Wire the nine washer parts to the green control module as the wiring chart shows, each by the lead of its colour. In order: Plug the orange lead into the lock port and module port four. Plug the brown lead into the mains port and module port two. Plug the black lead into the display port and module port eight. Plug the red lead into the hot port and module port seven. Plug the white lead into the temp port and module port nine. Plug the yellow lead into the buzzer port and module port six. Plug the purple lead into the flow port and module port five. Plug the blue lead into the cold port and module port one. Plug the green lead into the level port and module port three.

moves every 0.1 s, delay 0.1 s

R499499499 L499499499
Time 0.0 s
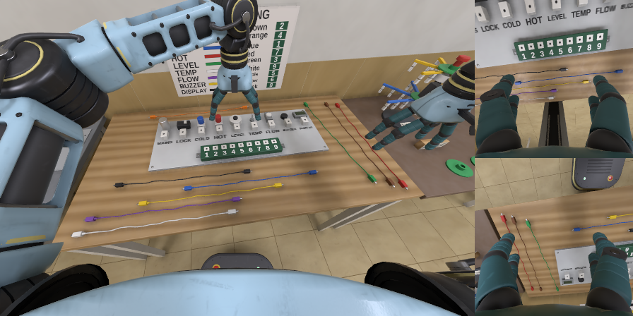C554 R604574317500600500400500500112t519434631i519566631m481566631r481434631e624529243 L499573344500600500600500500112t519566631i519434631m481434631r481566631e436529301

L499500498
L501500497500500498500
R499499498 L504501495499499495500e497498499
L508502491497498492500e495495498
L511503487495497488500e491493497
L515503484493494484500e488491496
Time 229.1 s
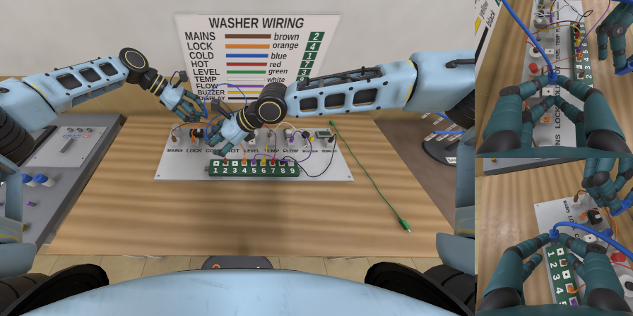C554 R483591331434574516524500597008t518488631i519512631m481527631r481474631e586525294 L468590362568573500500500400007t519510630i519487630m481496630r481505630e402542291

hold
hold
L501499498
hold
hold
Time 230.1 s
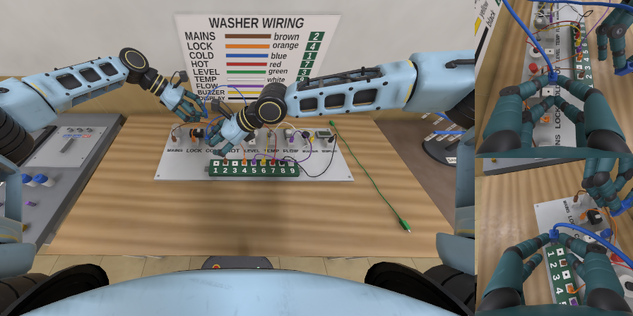C554 R483591331434574516524500597008t518488631i519512631m481527631r481474631e586525294 L468590362568573500500500400007t519510630i519487630m481496630r481505630e402541291

B511499500
B513499500
R501501502 B508499500
hold
hold
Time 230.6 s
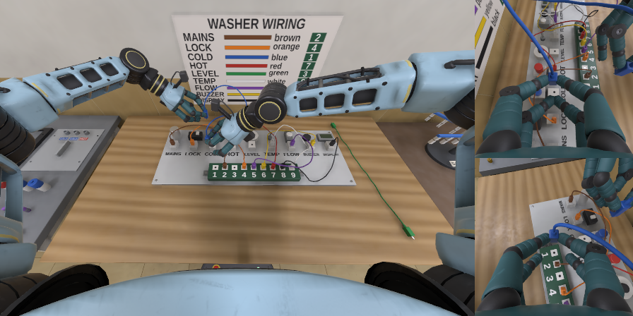C554 R483591330434574516524501597008t518488631i519512631m481527631r481474631e586525292 L468591361568573499500499400007t519510630i519487630m481496630r481505630e401541289

hold
hold
hold
hold
L501499499
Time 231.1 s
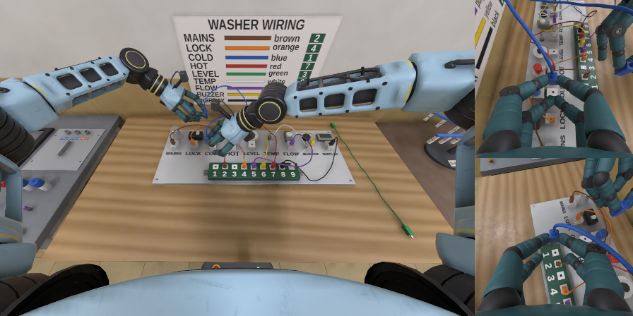C554 R483591331434574516524500597008t518488631i519512631m481527631r481474631e586525293 L468590362568573500500500400007t519510630i519487630m481496630r481505630e402541291

hold
hold
hold
hold
hold
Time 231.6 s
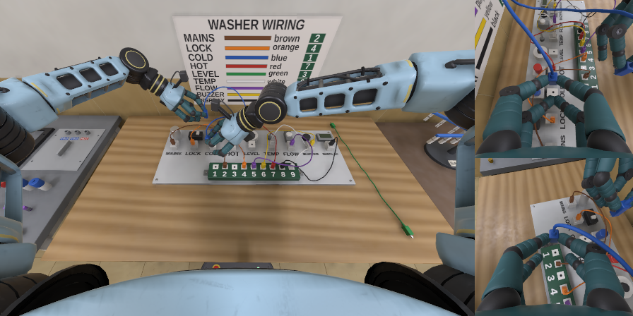C554 R483591331434574516524500597008t518488631i519512631m481527631r481474631e586525294 L468590362568573500500500400007t519510630i519487630m481496630r481505630e402541291

hold
Rm500507500r500492500
Rm500515501r500485501
Rm500515501r500485501
Rm500513500r500488500
Rr500490500
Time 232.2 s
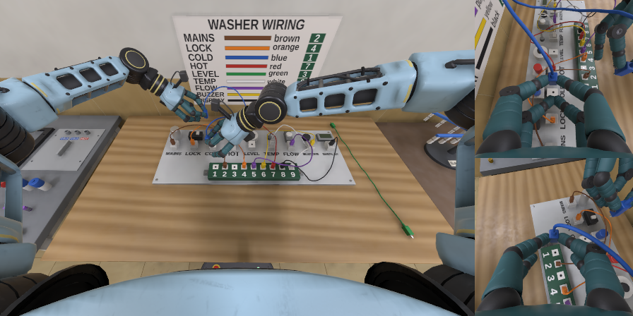C554 R483591331434574516524500597008t518488631i519512631m481540632r481460632e586525294 L468590362568573500500500400007t519510630i519487630m481496630r481505630e402541291

Rr500492500
hold
Rr500495501
hold
Lt500480490i500536476
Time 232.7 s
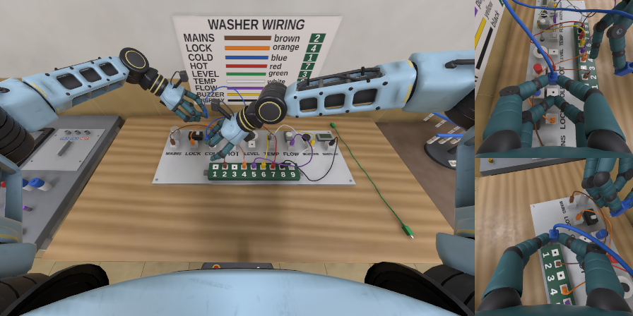C554 R483591331434574516524500597008t518488631i519512631m481545631r481450632e586525294 L468590362568573500500500400007t519510630i519487630m481496630r481505630e402541291

hold
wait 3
R501499498
hold
hold
hold
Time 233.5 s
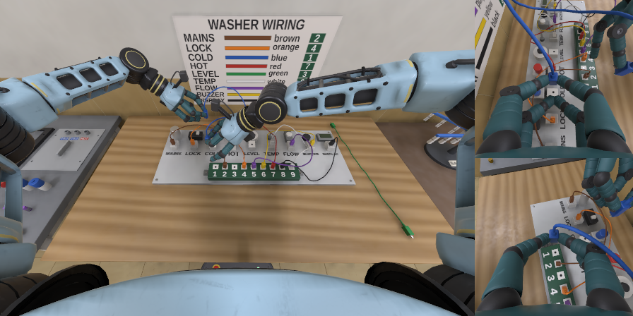C554 R483591331434574516524500597008t518488631i519512631m481545631r481449633e586525294 L468590362568573500500500400007t519510631i519487630m481496630r481505630e402541291

R503511499 L502511499
R504524499500501501500 L503525499
R505540500 L503541499500501499500
R505549500499501501500 L503549499
R503546499e489517510 L502547499
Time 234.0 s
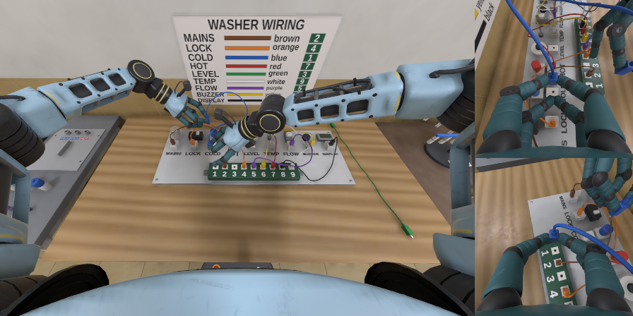C554 R484602331434573516525501597008t518488631i519512631m481545631r481449633e585529296 L469602362569572499499500400007t519510631i519487630m481496630r481505630e403547292

R502537498 L502537498
R501521498 L500522498
R501510498 L500510498
hold
hold
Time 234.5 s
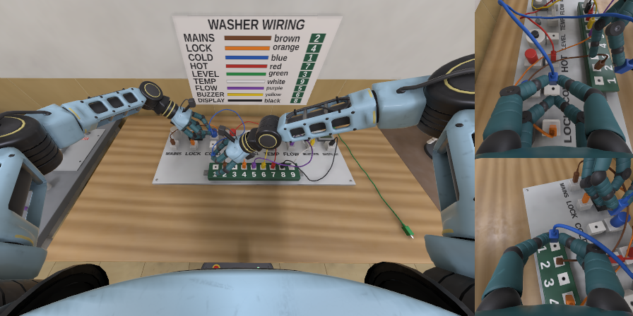C554 R485613331434573516525502597008t518488631i519512631m481545631r481449633e583532298 L469612362569572499499500400007t519510631i519487630m481496630r481505630e404552293

hold
hold
hold
R500508499501500500500 L501508498
R500517499502500500500e493507504 L501517498
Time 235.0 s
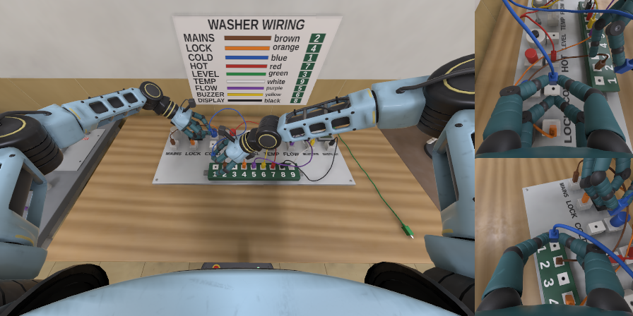C554 R485613331434573516525501597008t518488631i519512631m481545631r481449633e582532298 L469613362569572499499500400007t519510631i519487630m481496630r481505630e404553293

R500525499e492514506 L501525499499500500500
R500527499e495519506 L500526499
R500523499e497520505 L501523499t500476486i500533479
R501517498e501519503 L501518499
R501512498e501515502 L501512499
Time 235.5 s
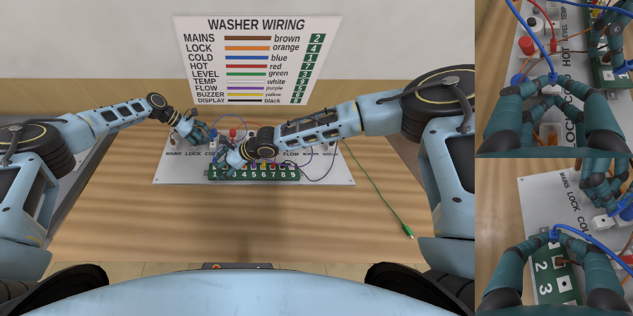C554 R485623331434573517525500597008t518488631i519512631m481545631r481449633e580539300 L469623362569572498499499400007t519510630i519487630m481496630r481505630e407558294

R501509498501501500500e503515501 L501509498
R500508498e502514501 L500507498
R500506498e504513500 L500505499
R500506499e503512500 L501506499
R500507499e503513500 L501507499
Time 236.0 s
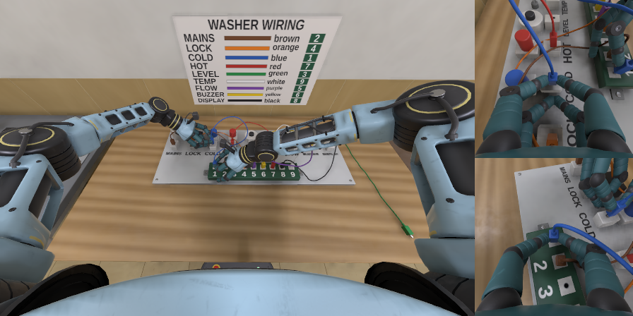C554 R485626332434572518526499597008t519488631i519512630m481545631r481449633e582544301 L469626362569572499499499400007t519510630i519487630m481496630r481505630e407560295

R500508499e502513500 L501508498
R500509500e502514500 L501510498
R500511500 L501511499
R499512500 L501512499
hold
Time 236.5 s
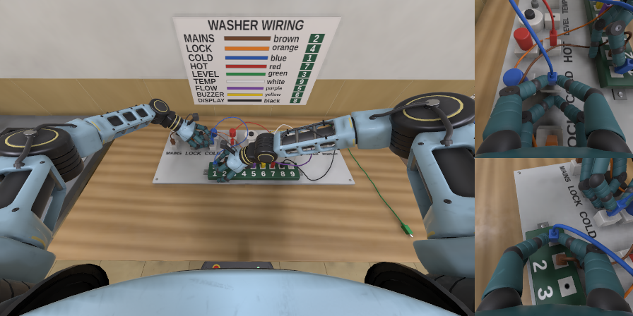C554 R485628333433572519526499597007t519488631i519512630m481545631r481449633e583549301 L469628363570572499499500400007t519509630i519486630m481496630r481505630e408561296

hold
R500504499 L501505499
R500502499 L501502499
R500501499 L501501499
hold
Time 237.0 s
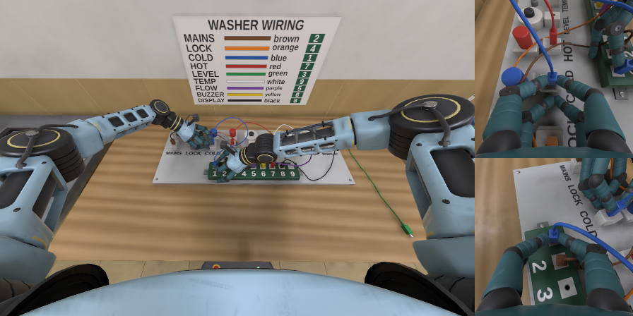C554 R485628332433572519526499597007t519488631i519512630m481545631r481449633e583548301 L469627363570572499499500400007t519510630i519486630m481496630r481505630e408561295

hold
R500500499500500500500t500500498i500493496m500485500r500517499 L500500499t500478487m500532476r500469477
R500499499t500466500i500538499m500495500r500508498 L500499499500500500500t500484492i500526486m500523484r500478485
R500498499t500454497i500547497m500501500r500503498 L501498498t500498498i500510496m500503496r500496496
R501496499t500463498i500541498m500506500 L501496498t500507501i500497501m500488501r500511501
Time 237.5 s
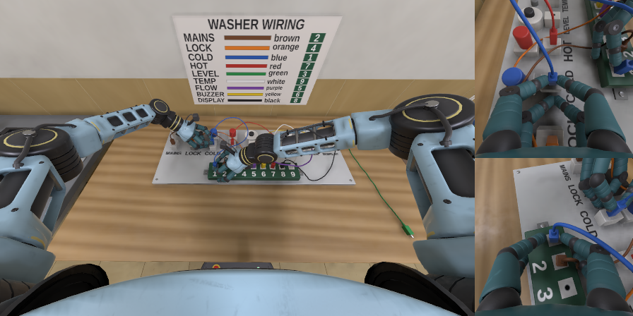C554 R485627332433572518526499597059t519461631i519537631m481540631r481452631e584548300 L469627362570572499499499400008t519511630i519486630m481495630r481506630e407560294

R501491500500499497500t500490499i500513499m500506500r500503500 L500492498500500503500t500508501i500495501m500485501r500512501
R502486499500498492500t500505502i500497501r500505500 L500485498500500508500t500507501i500495501m500485502
R504477499498495484500t500507502i500493502e491482502 L497477498500500517500t500503501m500493501
R507471500497493475500i500495501r500506500e483475503 L495470499500500525500i500499500m500499500
R510466500495490469500r500503501e473471504 L491465499500500532500
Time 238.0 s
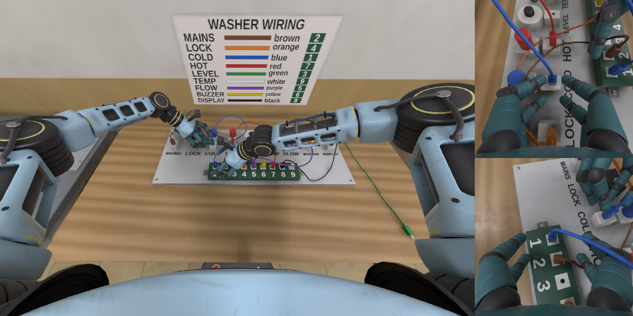C554 R486621332445582515521497598078t519453631i519547631m481546631r481455631e581542300 L468621361557582499499499400021t519519631i519481631m481481631r481518631e407552295

R513463499494489465500r500500501 L488463499501501536500
R515460499494488463500r500499500 L484461499501500538500
R518458499494489463500 L481458499501500537500
R523452498495491471500r500499500 L477452495500500530500
R525446498497494480500e489471492 L475446489500500520500e506464492
